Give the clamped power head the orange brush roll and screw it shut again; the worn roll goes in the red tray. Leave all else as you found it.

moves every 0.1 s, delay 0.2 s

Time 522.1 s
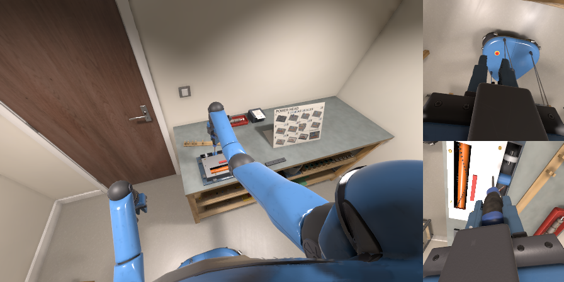C549 R503674401500600500421500561030e526622324 L417693306500600500596500527022e443655233 E484549

R480502495500454500500
R484505496501463500500
R491504498501479500500
R497501498500493500500
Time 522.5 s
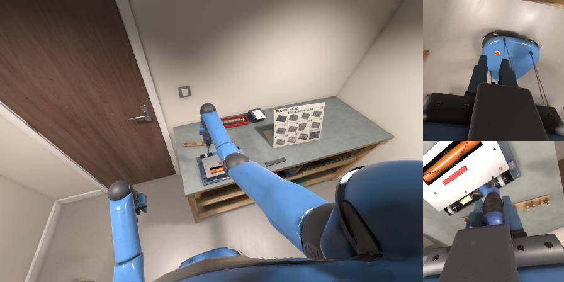C549 R494675399500600500400500493030e522620324 L417693306500600500596500527022e443655233 E484549

hold
hold
hold
hold
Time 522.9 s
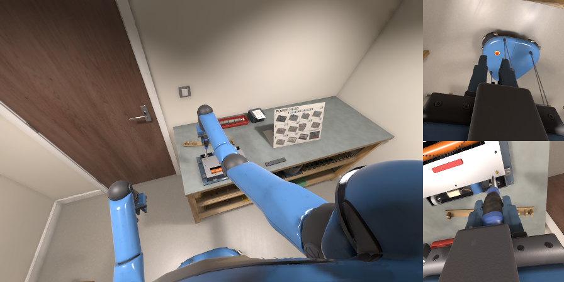C549 R492676398500600501402500481030e522621324 L417693306500600500596500527022e443655233 E484549

R494503497
R489506494
R491507495500499500500
R496506498
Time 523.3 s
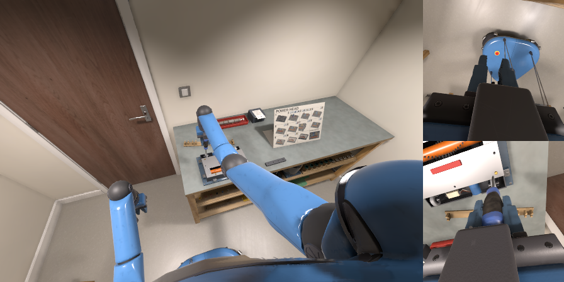C549 R490677397500600500402500481030e521621323 L417693306500600500596500527022e443655233 E484549

R500505500
R501503500500504500500
R500502500500523500500
R500502500500544500500
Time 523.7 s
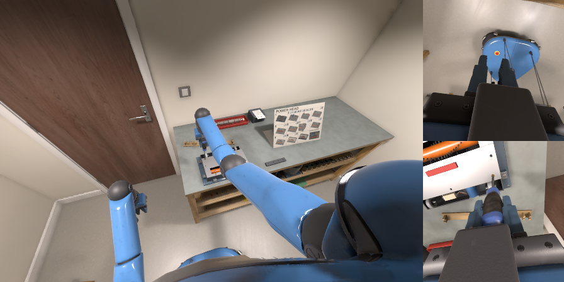C549 R489679397500600500402500482030e520621323 L417693306500600500596500528022e443655234 E484549

R500502500500553500500
R500502500500555500500
R500502500500556500500
R500501500500555500500
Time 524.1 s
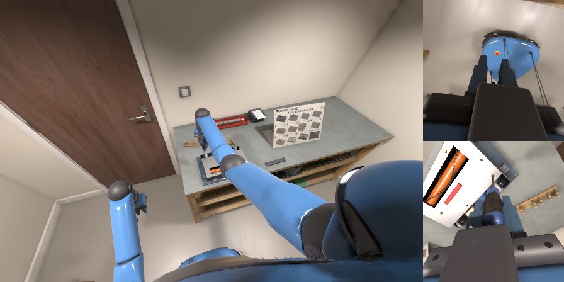C549 R489679397500600500415500553030e520621323 L417693306500600500596500527022e443655233 E484549

R500501500500555500500
R500501500500555500500
R500501500500555500500
R500501500500555500500
